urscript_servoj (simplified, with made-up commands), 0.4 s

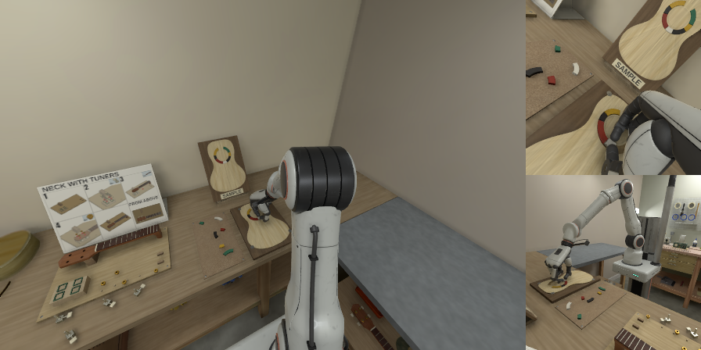R joints 23 18 117 34 29 -74, 590 -137 21, -11 -1 -99, 98 17 -11, 0, tips 24 51 155, 26 79 156, 9 64 89, -14 61 80, -31 59 72. Torso joints 522. Base. Camera 21 118 726, 74 -35 -58, -43 -90 0
servoj([0.3929, 0.3164, 2.0352, 0.5998, 0.5005, -1.2983])
rq_move(255)
set_thumb([0.024, 0.051, 0.155])
set_index([0.026, 0.079, 0.156])
set_middle([0.009, 0.064, 0.089])
set_ring([-0.014, 0.061, 0.080])
set_little([-0.031, 0.059, 0.072])
set_torso([0.522])
set_base([0.000, 0.000, 0.0000])

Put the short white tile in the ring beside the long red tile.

servoj([0.4266, 0.2865, 2.1230, 0.9730, 0.4491, -1.6661])
set_thumb([0.026, 0.060, 0.151])
set_index([0.027, 0.072, 0.153])
set_ring([-0.015, 0.060, 0.080])
set_little([-0.030, 0.059, 0.073])
set_base([0.000, 0.000, 0.0001])
